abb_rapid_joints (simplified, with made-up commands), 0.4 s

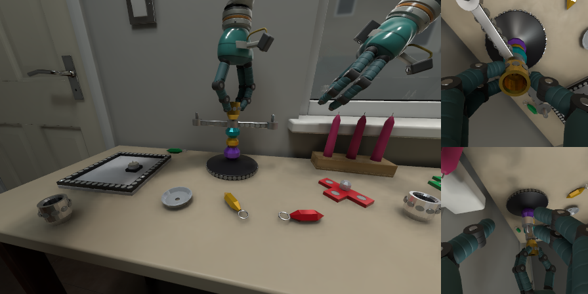R joints 97 73 -60 93 114 -68 -129, 572 -155 185, 10 56 -82, -98 20 1, 43, tips 0 -31 145, 12 29 147, -12 30 147. L joints 124 43 -86 77 -77 87 -157, 571 51 171, 2 1 -100, -79 61 -1, 24, tips 0 23 145, 12 -17 146, -12 -18 146. Torso joints 394. Base. Head 10 20. Camera 188 16 200, 93 16 -34, 17 -98 0
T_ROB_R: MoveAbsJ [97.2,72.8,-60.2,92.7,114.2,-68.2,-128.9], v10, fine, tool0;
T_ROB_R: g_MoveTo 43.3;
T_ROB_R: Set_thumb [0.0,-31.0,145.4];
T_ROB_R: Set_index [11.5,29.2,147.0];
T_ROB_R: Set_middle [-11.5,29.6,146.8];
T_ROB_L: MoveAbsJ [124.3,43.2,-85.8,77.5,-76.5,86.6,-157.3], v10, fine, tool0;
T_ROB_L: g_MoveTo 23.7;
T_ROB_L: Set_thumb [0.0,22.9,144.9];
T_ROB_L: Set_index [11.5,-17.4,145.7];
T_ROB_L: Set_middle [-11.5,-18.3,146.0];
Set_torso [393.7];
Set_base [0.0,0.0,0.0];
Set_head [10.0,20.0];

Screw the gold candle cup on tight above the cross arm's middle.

T_ROB_R: MoveAbsJ [99.1,67.7,-62.3,95.6,109.5,-64.6,-121.1], v150, fine, tool0;
T_ROB_R: g_MoveTo 42.9;
T_ROB_R: Set_thumb [0.0,-30.6,146.1];
T_ROB_R: Set_index [11.5,28.7,146.9];
T_ROB_R: Set_middle [-11.5,29.7,146.7];
T_ROB_L: MoveAbsJ [123.9,42.8,-86.5,76.8,-75.9,86.2,-148.8], v10, fine, tool0;
T_ROB_L: g_MoveTo 30.7;
T_ROB_L: Set_thumb [0.0,26.8,145.3];
T_ROB_L: Set_index [11.5,-20.7,145.8];
T_ROB_L: Set_middle [-11.5,-21.5,146.2];
Set_torso [396.1];
Set_base [0.1,0.0,0.0];
